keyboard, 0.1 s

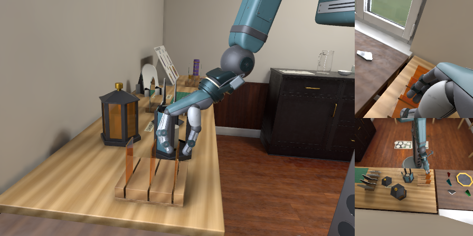R 12 242 490, -6 93 -36, -99 -2 10, 20, tips 15 29 124, 21 64 125, 4 64 125. Base. Camera 1123, 2 33 94, 100 -5 0

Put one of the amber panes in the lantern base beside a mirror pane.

> x6 thumb 0 2 0 index 0 -2 0 middle 0 -1 0
